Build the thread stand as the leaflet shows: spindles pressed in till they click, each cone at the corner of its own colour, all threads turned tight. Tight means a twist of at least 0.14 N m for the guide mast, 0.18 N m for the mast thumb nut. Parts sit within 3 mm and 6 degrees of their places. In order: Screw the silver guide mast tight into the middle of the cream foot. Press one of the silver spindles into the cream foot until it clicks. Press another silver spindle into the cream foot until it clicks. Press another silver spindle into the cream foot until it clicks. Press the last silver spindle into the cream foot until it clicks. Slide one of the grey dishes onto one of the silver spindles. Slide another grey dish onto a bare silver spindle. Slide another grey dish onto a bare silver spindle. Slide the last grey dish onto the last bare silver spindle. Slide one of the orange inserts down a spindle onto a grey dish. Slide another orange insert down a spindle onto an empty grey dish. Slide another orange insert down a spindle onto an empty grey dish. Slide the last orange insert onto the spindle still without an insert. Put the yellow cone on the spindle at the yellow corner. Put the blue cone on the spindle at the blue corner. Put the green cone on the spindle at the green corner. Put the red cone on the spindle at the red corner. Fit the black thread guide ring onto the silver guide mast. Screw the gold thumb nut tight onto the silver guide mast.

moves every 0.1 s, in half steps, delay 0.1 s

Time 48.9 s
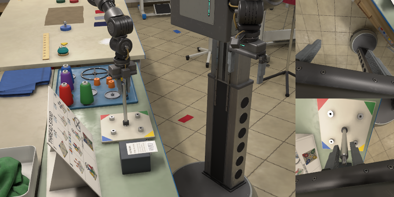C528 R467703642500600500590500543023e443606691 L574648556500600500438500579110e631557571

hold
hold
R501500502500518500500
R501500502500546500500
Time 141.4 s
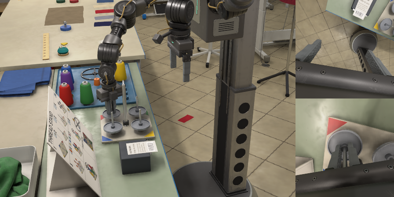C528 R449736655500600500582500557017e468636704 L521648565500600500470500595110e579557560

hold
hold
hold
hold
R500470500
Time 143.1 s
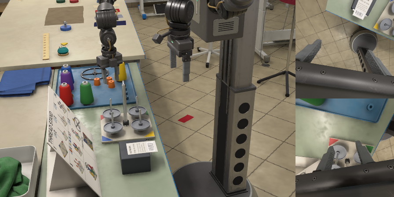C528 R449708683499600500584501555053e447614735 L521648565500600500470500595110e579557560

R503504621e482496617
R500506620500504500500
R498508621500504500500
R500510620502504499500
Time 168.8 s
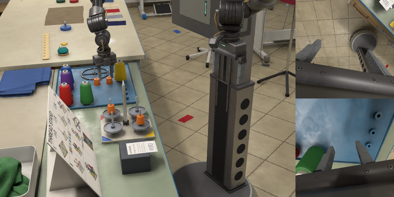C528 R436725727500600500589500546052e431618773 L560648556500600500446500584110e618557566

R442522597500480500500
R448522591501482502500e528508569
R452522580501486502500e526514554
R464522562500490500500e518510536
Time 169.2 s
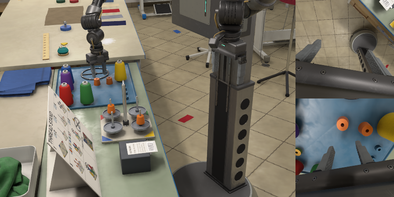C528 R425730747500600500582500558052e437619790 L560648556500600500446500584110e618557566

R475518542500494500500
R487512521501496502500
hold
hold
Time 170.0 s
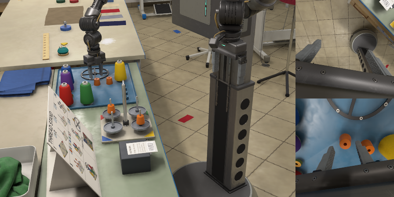C528 R420735754499600500579500561052e439622794 L560648556500600500446500584110e618557566

R500538500
R503522501
R502512499
hold
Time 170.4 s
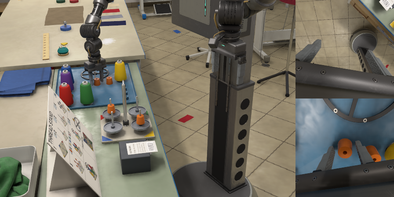C528 R420745754500600500579500561052e439628790 L560648556500600500446500584110e618557566

hold
R498500501500500500460
R498500501500500500460
R500500500500500500460
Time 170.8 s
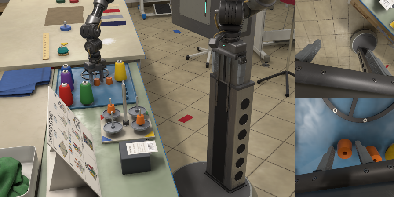C528 R421745754500600500579500561051e439628790 L560648556500600500446500584110e618557566

R500498500500500500463
R502496499
R503482492
R507468482
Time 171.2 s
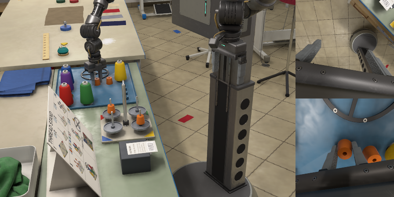C528 R421745754500600500579500561035e439628790 L560648556500600500446500584110e618557566

R516452458
R527444433e484474474
R533442416499498498500e478470459
R531444408
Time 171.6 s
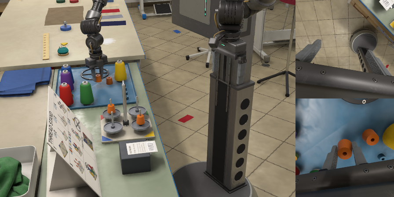C528 R425734744499600500579501561035e437624789 L560648557500600500446500584110e618557566

R531448408502498499500
R530450404502498499500
R527452403
R526456401499498498500
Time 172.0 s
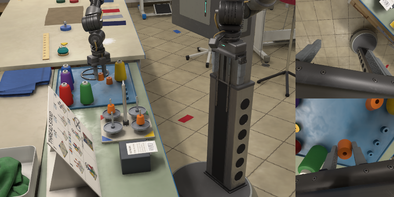C528 R431724725500600500578500562035e432620777 L560648556500600500446500584110e618557567

R523460398500498500500e484482409
R522466396500498500500e488482403
R518470392500498500500e494486396
R518474392e500492400
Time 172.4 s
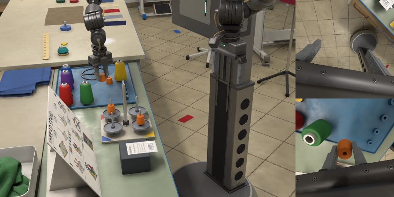C528 R435716706500600500577500563035e429616758 L560648556500600500446500584110e618557566

R514478389500498500500e505490393
R512484392
R510486389498498501500
R509490387498498501500
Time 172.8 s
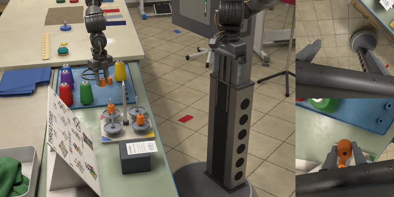C528 R438712681500600500577500564035e430614737 L560648556500600500446500584110e618557567

R508494389
R508498389500498500500
R513500390
R515502391498498501500
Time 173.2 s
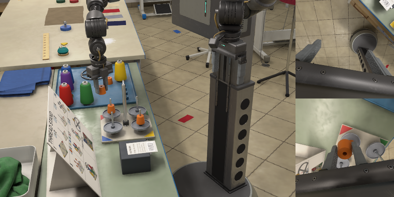C528 R440711661500600500576500565035e436615715 L560648556500600500446500584110e618557567

R522500392e562500396
R528502396499498503500e572504394
R539502404
R548504420
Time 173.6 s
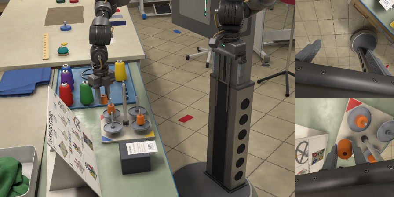C528 R444711638500600500575500566035e449616694 L560648556500600500446500584110e618557566

R544506446
R534508468
R517506488
hold
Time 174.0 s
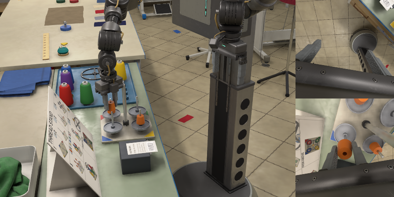C528 R453712625499600500575501566035e461619682 L560648556500600500446500584110e618557566

hold
hold
R500504500
R498508501
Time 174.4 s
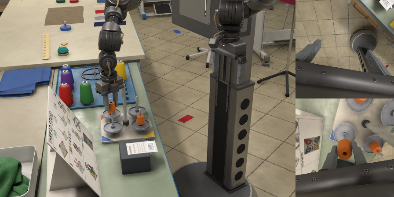C528 R453713625499600500575501566035e461619681 L560648556500600500446500584110e618557566

R499514503
R499522503
R498536501
R500548500
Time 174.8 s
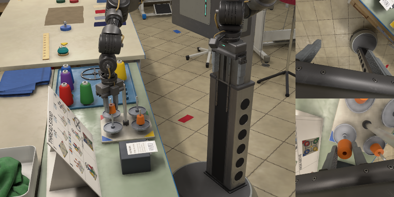C528 R453716625500600500575501566035e462622681 L560648556500600500446500584110e618557566

R500556500
R498556501
R498548501500500500500
R500536500
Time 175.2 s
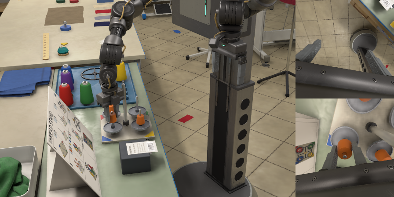C528 R453728625500600500575500566035e467630679 L560648556500600500446500584110e618557566

R500522500
R500512500500500500518
R498506501
hold
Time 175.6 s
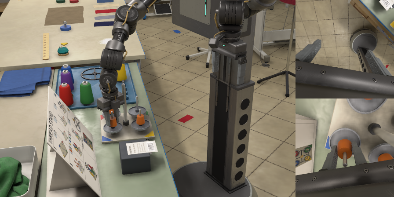C528 R453732625500600500575500566035e470634677 L560648556500600500446500584110e618557566

hold
hold
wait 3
R500472500
R501440502
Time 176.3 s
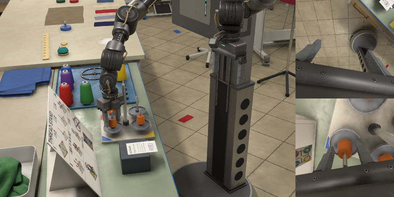C528 R453732625500600500575500566053e471634677 L560648556500600500446500584110e618557566

R499414503
R499404507500504500500e454426520
R491410524500512500500
R483422545499518498500e434436553
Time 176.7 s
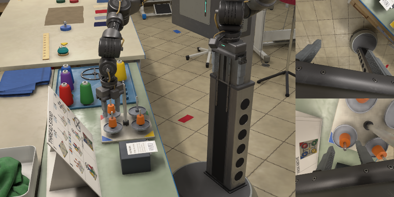C528 R453717626499600500576501566053e462623681 L560648556500600500446500584110e618557566

R478446573501524497500e427450573
R474466595501530497500e426462589
R476486609502534499500e432468593
R480502614502536499500e437484600
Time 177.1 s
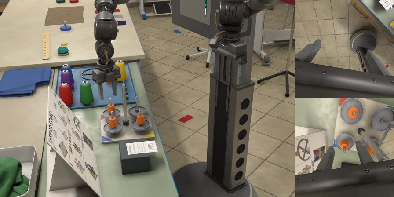C528 R449705639500600500585501552053e447612695 L560648556500600500446500584110e618557566

R486514618501538497500e443504604 Le500498500
R487522615501540497500e452514604
R486524613500540500500
R490532611502538499500
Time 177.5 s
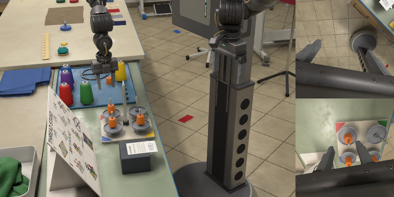C528 R445706662500600500596500528053e436610716 L560647556500600500446500584110e618557567

R490526607502538499500
R491526604500540500500
R491528604500540500500
R492528606499540498500
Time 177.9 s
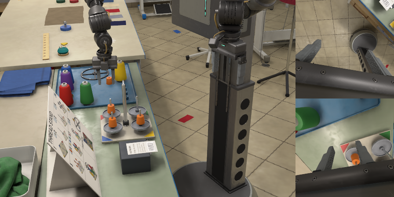C528 R443712684499600500600501500053e430616737 L560648556500600500446500584110e618557567

R492526606499538498500e499514601
R490528607500538500500e503508601
R491528609502538499500e512522606
R492530611502540499500e519526612
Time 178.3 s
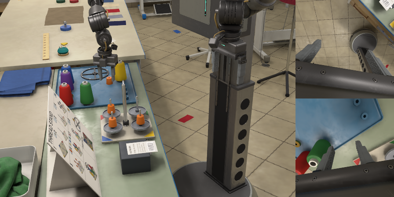C528 R441717703500600499597500476053e429619758 L560648556500600500446500584110e618557566

R492528611500540500500e524514610
R491530613500538500500
R492530611500534500500
R491532609500532500500
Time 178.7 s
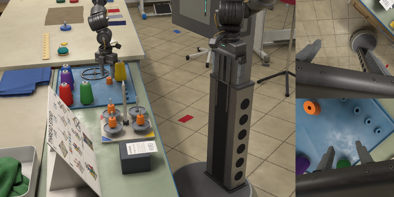C528 R439724729500600500584500447053e434623781 L560648556500600500446500584110e618557566

R493532604500530500500
R493530593500528500500
R494524570500520500500
R497520547500512500500
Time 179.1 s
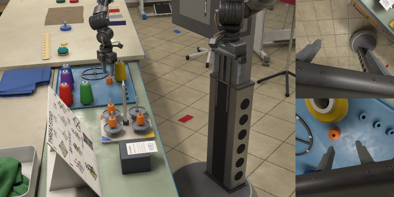C528 R438730750500600500571500429053e443624799 L560648557500600500446500584110e618557566

R500512524500506500500
hold
hold
R500500500
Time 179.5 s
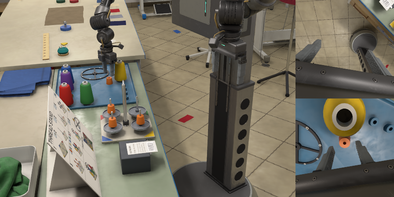C528 R437733757500600500566500425053e445624804 L560648556500600500446500584110e618557566

R500504500
R500524500
R500546500
R500548500
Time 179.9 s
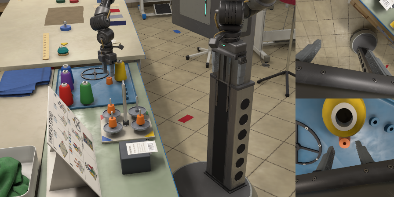C528 R437735757500600500566500425053e445625803 L560648556500600500446500584110e618557566

R498536501e494512485
R500520500
R500510500
hold
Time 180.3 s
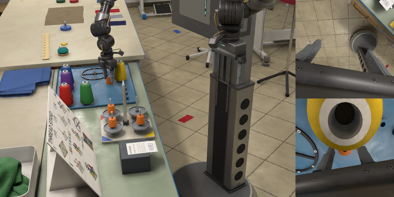C528 R437743757500600500567500425053e444629800 L560648556500600500446500584110e618557566

hold
hold
R500500500500500500460
R500500500500500500460
R500500500500500500460
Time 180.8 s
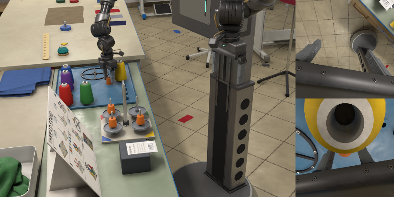C528 R437743757500600500567500425052e444629800 L560648556500600500446500584110e618557566

R500500500500500500460
R500500500500500500466
hold
R501490497
R503476492500498500500
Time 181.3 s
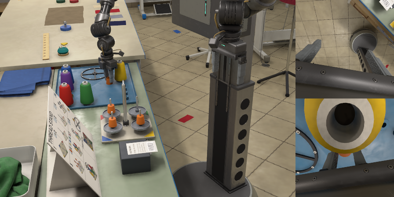C528 R437743757500600500567500425033e444629800 L560648556500600500446500584110e618557566

R510462474500494500500
R524456446500488500500
R533454420501484502500
R539456404502482499500
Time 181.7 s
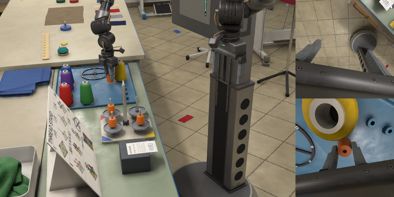C528 R439737751500600499570500428033e443627799 L560648557500600500446500584110e618557566

R539460400502480499500e460498413
R542462396500476500500e460496400
R543464398500476500500e465496395
R545464399500476500500e471496388
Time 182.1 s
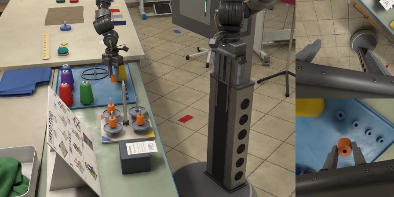C528 R448728731499600500579500439033e435626782 L560648556500600500446500584110e618557567

R544464397500474500500e476492382
R544464397500474500500e484490378
R544464396501474497500e491484375
R545464399501476497500e498470372
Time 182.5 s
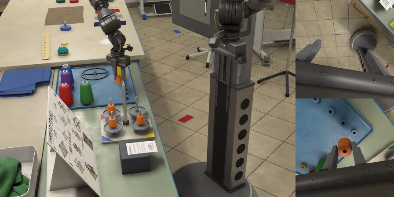C528 R457720710499600500589501455033e430625758 L560648557500600500446500584110e618557566

R544464397500476500500e507456366
R545466399500476500500
R546470397500476500500
R546476397500478500500
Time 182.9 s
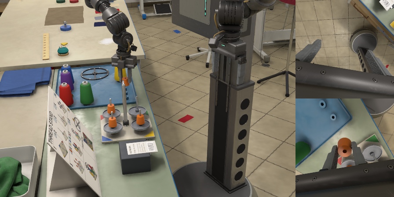C528 R466713689500600500596500471033e431618731 L560648556500600500446500584110e618557567

R544484397498478501500
R542494401498480501500e542492403
R534502419500486500500
R526506440500490500500
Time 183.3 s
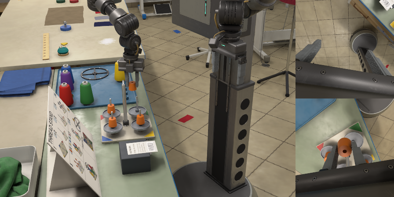C528 R475710668500600500599500486033e439616709 L560648556500600500446500584110e618557566

R515506465
R504504485497498499500
hold
R499500503
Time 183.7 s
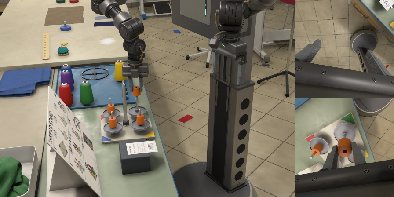C528 R479711659500600500600500491033e444617701 L560648556500600500446500584110e618557567

hold
hold
R502504499
R503508501
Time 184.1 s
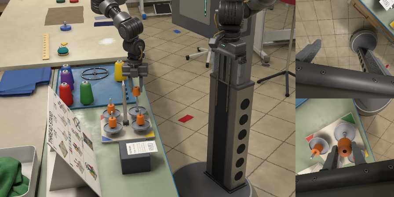C528 R479711659500600500600500491033e443617702 L560648556500600500446500584110e618557567

R501514502
R498520501
R498534501
R500548500
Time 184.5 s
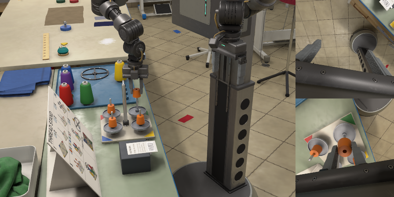C528 R479714659500600500600500491033e444619702 L560648556500600500446500584110e618557567

R502556499
R500556500
R500548500
R501536502
